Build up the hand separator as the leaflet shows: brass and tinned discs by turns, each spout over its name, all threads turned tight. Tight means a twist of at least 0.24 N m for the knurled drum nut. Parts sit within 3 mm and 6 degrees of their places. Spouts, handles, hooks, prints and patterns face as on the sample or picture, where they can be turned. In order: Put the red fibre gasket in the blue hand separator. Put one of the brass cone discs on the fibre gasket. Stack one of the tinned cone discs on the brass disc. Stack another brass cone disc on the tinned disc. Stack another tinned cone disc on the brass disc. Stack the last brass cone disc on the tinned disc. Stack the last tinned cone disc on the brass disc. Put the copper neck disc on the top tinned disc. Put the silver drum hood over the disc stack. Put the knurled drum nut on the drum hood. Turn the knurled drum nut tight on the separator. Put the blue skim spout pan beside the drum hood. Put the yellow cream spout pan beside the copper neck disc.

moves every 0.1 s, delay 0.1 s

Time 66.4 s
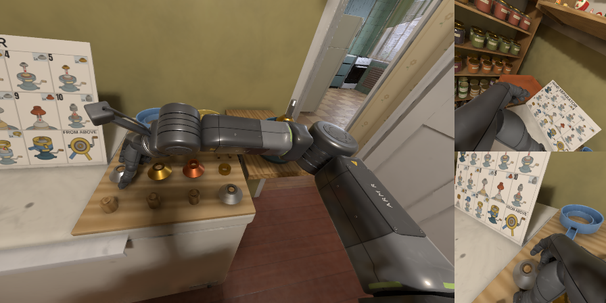C540 R442576316449582474454499589049t515503625i515590626m506544574r490540566l479539560e556550318 L407479229506546588600501493096t515512623i521394624m504394625r487393622l472396602e404519143 E480524

hold
Rt500502500i500499500
Rt500508500i500493500
Rt500511500i500489500
Rt500511500i500489500
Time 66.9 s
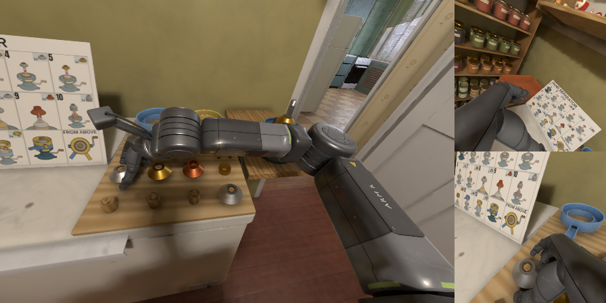C540 R442577316449582474454499589043t515507625i515586626m506544574r490540566l479539560e556550318 L407479229506546588600501493096t515512623i521394624m504394625r487393622l472396602e404519143 E480524

Rt500499500i500499500
Rt500503500i501497500m500500499r500500499l500501499
Ri501496500m500500497r500500497l501500497
Rt500505499
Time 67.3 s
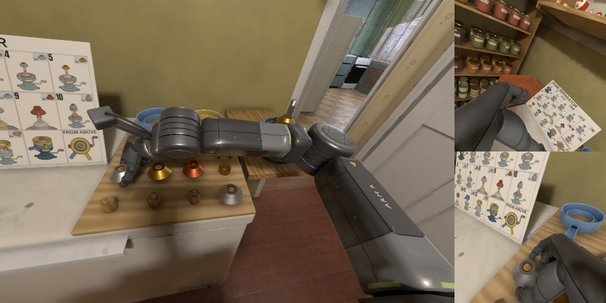C540 R442577316449582474454499589037t515511625i515582626m506544574r490540566l479539560e556550318 L407479229506546588600501493096t515512623i521394624m504394625r487393622l472396602e404519143 E480524

Rt500506499i500495499m500500497r500500497l501500497
Ri500494499m500500497r500500497
Rm500500497l500500498
Rm500500497r500501498l500501498
R501495499t501506500r500501498
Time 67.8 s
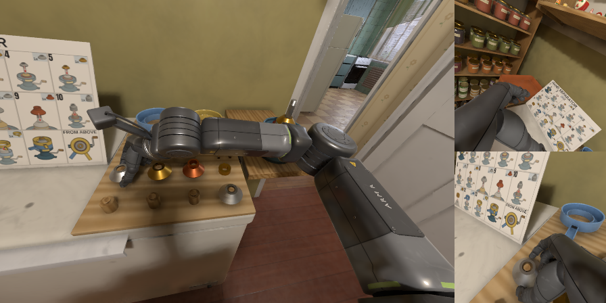C540 R442577316449582474454499589035t515512624i515581625m506544568r490540561l479539555e556550318 L407479229506546588600501493096t515512623i521394624m504394625r487393622l472396602e404519143 E480524

R502487499
R505475501501501500500
R511464503501502500500
R522461507500504500500
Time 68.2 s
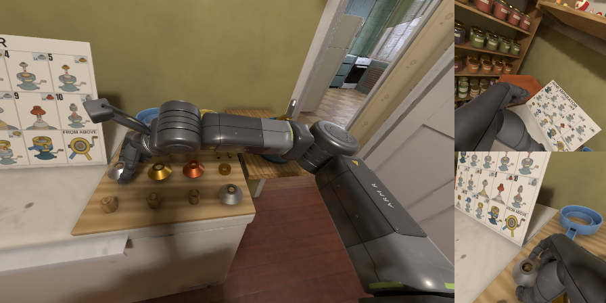C540 R442573316449582475454499589035t515512624i515581625m506544567r490541560l479540554e556548318 L407479229506546588600501493096t515512623i521394624m504394625r487393622l472396602e404519143 E480524

R533463511500507500500
R544470515500509500500
R551476517500511500500r499501499l500501499
R554481518500512500500
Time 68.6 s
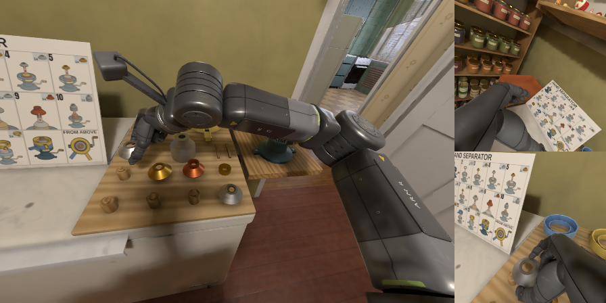C540 R453559320447582479461498592035t515512624i515581625m506544567r490541560l479540554e565541317 L407479229506546588600501493096t515512623i521394624m504394625r487393622l472396602e404519143 E480524

R555482519500512500500e545493487
R555483519500512500500
R556483519499512500500
R555484518499512500500
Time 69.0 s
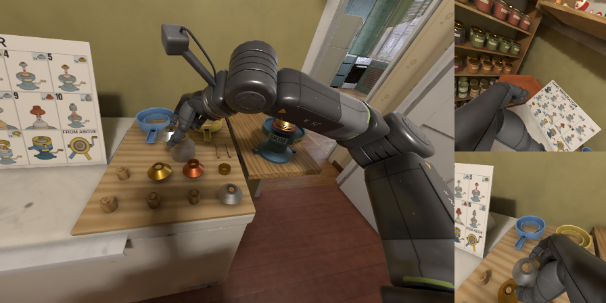C540 R474552328444582488477498597035t515512624i515581625m506544567r490541559l478541553e582539312 L407479229506546588600501493096t515512623i521394624m504394625r487393622l472396602e403519143 E480524

R555483519500512500500
R555483520500512499500
R555483519500512499500
R555483519500512499500e530499479
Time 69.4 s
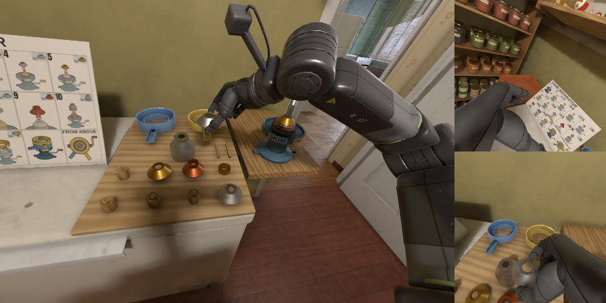C540 R495546336442582497493499600035t515512624i515581625m506544567r490541559l478541553e597539305 L407479229506546588600501493096t515512623i521394624m504394625r487393622l472396602e403519143 E480524

R554483519500512500500e529499478
R555483520500512500500
R554484519500512500500
R554484519500512500500
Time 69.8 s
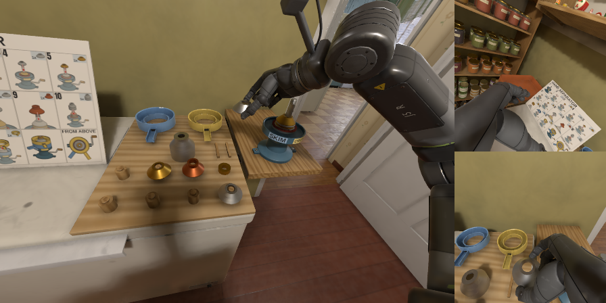C540 R519539345443582507511499599035t515512624i515581625m506544567r490541559l478541553e610540295 L407478228506546588600501493096t515512623i521394624m504394625r487393622l472396602e403519143 E480524

R554483519500513500500
R552484519500512499500
R548487517500511499500
R539493514500509500500
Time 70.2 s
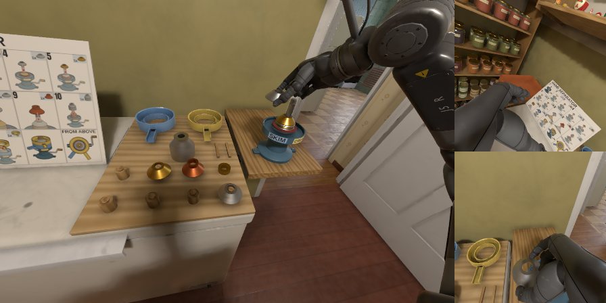C540 R537534352445582515525499597035t515512624i515581625m506544567r490541559l478541553e614541290 L407478229506546588600501493096t515512623i521394624m504394625r487393622l472396602e403519143 E480524

R527499510500507500500
R515503506
R506502502
hold
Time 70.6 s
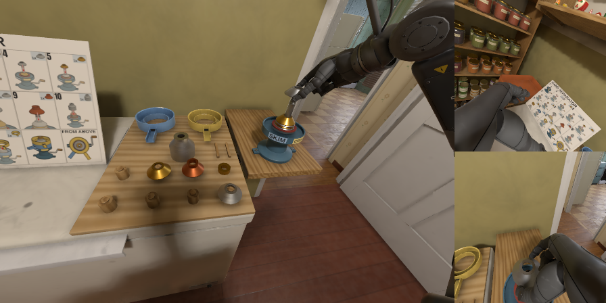C540 R549533356446582520534499594035t515512624i515581625m506544567r490541559l478541553e617543288 L407478229506546588600501493096t515512623i521394624m504394625r487393622l472396602e403519143 E480524

hold
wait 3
R498500500
hold
hold
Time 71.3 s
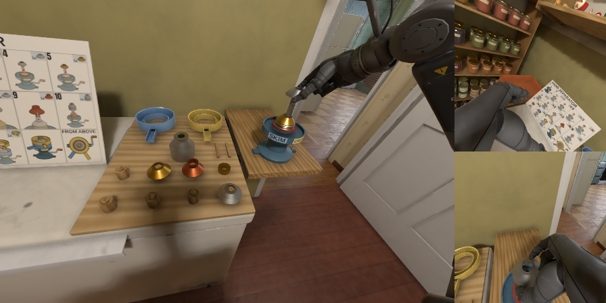C540 R549533356446582520534499594035t515512624i515581625m506544567r490541559l478541553e617543287 L407478229506546588600501493096t515512623i521394624m504394625r487393622l472396602e403519143 E480524

R499499499
hold
hold
R500504500
R501509500499501500500
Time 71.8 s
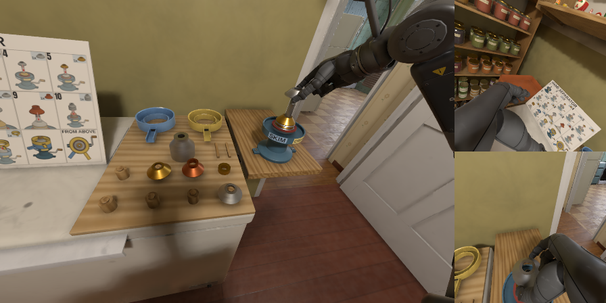C540 R548533356446582520534499594035t515512624i515581625m506544567r490541559l478541553e617543287 L407478229506546588600501493096t515512623i521394624m504394625r487393622l472396602e403519143 E480524

R501514500
R500516500
R500519500
R500521499
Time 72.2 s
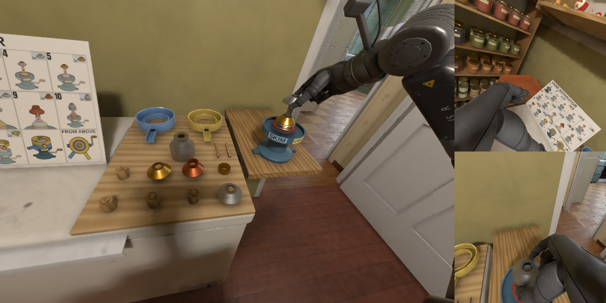C540 R549540356447582520535500594035t515512624i515581625m506544567r490541559l478541553e619545286 L407478229506546588600501493096t515512623i521394624m504394625r487393622l472396602e403519143 E480524

R500524499
R500525499
R500521500
R500515500
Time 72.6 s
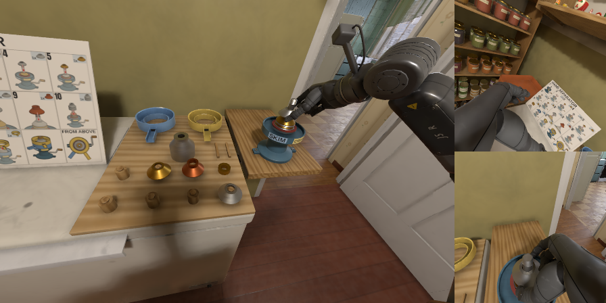C540 R549549356447582520535500594035t515512624i515581625m506544567r490541559l478541553e622549283 L407478229506546588600501493096t515512623i521394624m504394625r487393622l472396602e403519143 E480524

R499507500
hold
hold
R500500500t500505500i501495500
Rt500502500i500498500
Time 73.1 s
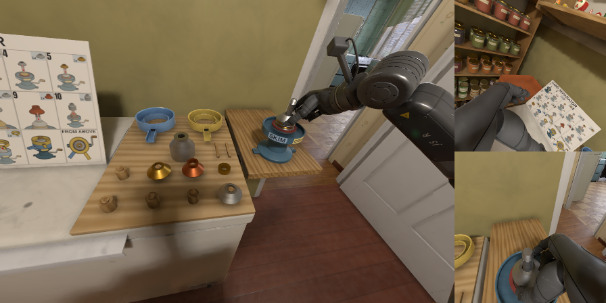C540 R549551356447582520535500594035t515512624i515581625m506544567r490541559l478541553e622549282 L407478229506546588600501493096t515512623i521394624m504394625r487393622l472396602e403519143 E480524

Rt500499500i500501500
R500498500t500499500i500501500
R500496500t500498500i500502500
R500494500t500497500i500502500
R500490499t500495500i500505500m500500501r500500501l500500501
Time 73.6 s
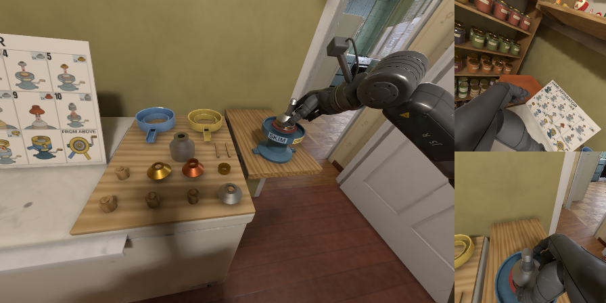C540 R549551357447582520535500594037t515511624i515582625m506544567r490541559l478541553e622549282 L407478229506546588600501493096t515512623i521394624m504394625r487393622l472396602e403519143 E480524

R499485499t500493500i500507500m500500504r500500502e499493503
R498473499500499500500i500506500m500500505r500500504l500499502
R496462498t500497500m500500505l501498503
R491461496500498500500r500501503l501498503
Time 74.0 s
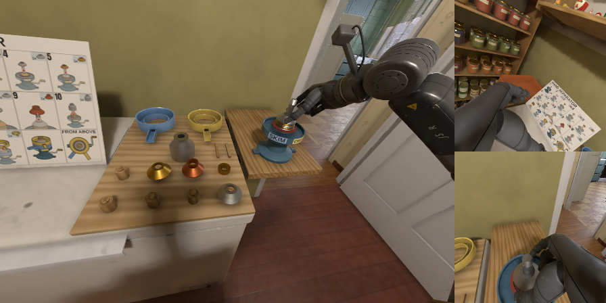C540 R549546356446582520535500594047t515504624i515589625m506543570r490541561l478541554e621547283 L407479229506546588600501493096t515512623i521394624m504394625r487393622l472396602e403519143 E480524

R483468493500497499500m500500502r500500502l501499503
R473481489500496498500r500500502
R464493485500494497500m500500501l500500502
R456505481500493497500r500499501
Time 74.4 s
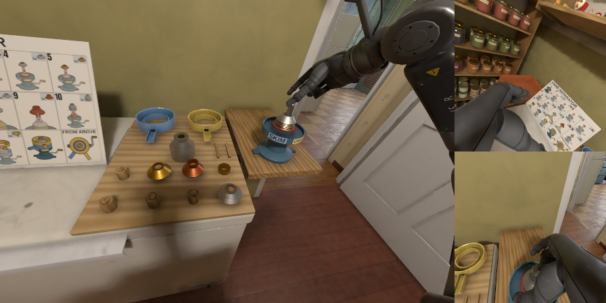C540 R543534354447583518531500595049t515503624i515590625m506543573r490541564l479539558e615542289 L407479229506546588600501493096t515512623i521394624m504394625r487393622l472396602e403519143 E480524

R451512479500492497500r500499501e483491514
R448517478500491497500e481492516
R448516478500491497500e479492517
R449517478500491497500e476493518
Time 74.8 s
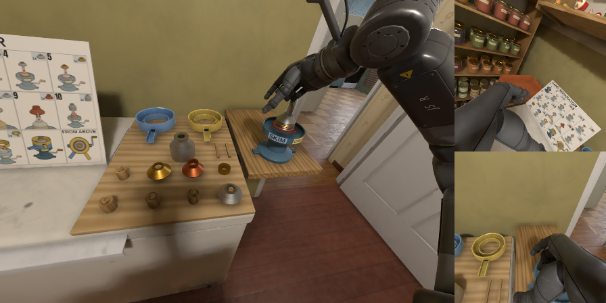C540 R525537346449585512521498598049t515503624i515590625m506543574r490540566l478539559e609538295 L407479229506546588600501493096t515512623i521394624m504394625r487393622l472396602e403519143 E480524

R449517478500491497500
R449517479500491497500
R449517479500491497500
R449517478500492497500
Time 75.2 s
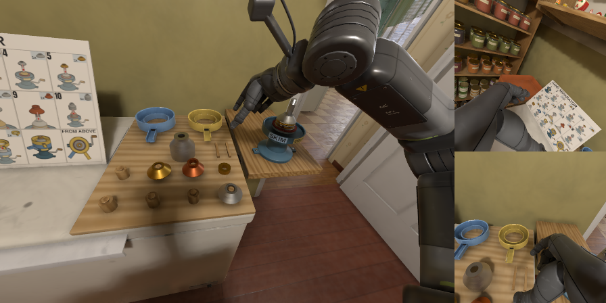C540 R505544337452587507509498600049t515503624i515590625m506543574r490540566l478539559e598535303 L407478228506546588600501493096t515512623i521394624m504394625r487393622l472396602e403519143 E480524

R449517478500492497500
R449517478500491497500e458493516
R449517478500491497500e458494514
R450519478500491498500e456496512
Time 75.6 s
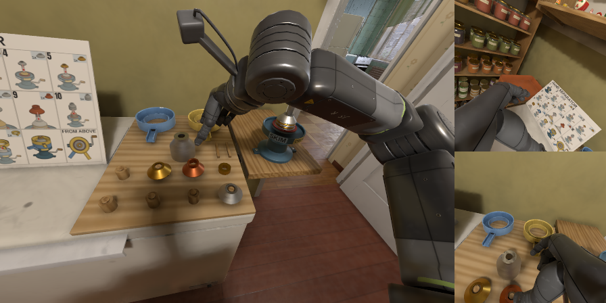C540 R485551329455589501498498600049t515503624i515590625m506543574r490540566l478539559e583533310 L407478228506546588600501493096t515512623i521394624m504394625r487393622l472396602e404519143 E480524

R454521480500492498500
R462527484500494498500
R472529488500495498500
R484527492
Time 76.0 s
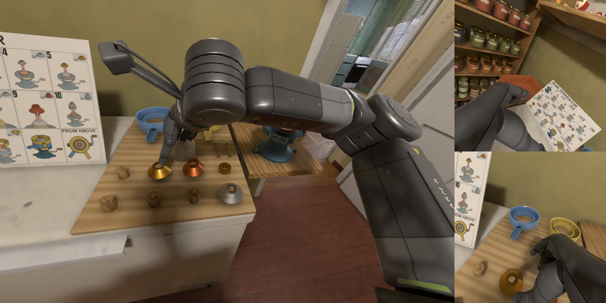C540 R467560321459591496487498599049t515503624i515590625m506543574r490540566l478539559e567532314 L407478228506546588600501493096t515512623i521394624m504394625r487393622l472396602e404518143 E480524

R493522496
R499511499
R501504499
hold
